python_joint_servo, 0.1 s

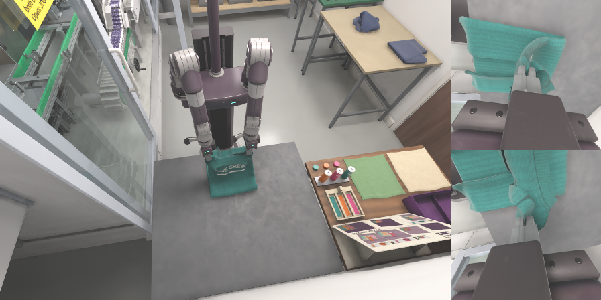R joints -12 34 8 122 0 8 -79, 414 -113 323, 14 3 -99, 99 1 14, 4. L joints -14 25 25 111 -1 10 105, 413 99 322, 14 -3 -99, 99 0 14, 4. Torso joints 853. Base. Camera 976 -102 1302, -52 7 -85, 16 99 -1
right.servo_j([-0.213, 0.596, 0.138, 2.130, 0.005, 0.136, -1.373])
right.gripper.move(0.004)
left.servo_j([-0.251, 0.443, 0.428, 1.946, -0.009, 0.180, 1.832])
left.gripper.move(0.004)
torso.move(0.853)
base.move(0.000, 0.000, 0.000)

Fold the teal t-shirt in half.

right.servo_j([-0.211, 0.572, 0.127, 2.133, 0.004, 0.168, -1.374])
right.gripper.move(0.000)
left.servo_j([-0.248, 0.420, 0.414, 1.952, -0.008, 0.211, 1.828])
left.gripper.move(0.000)
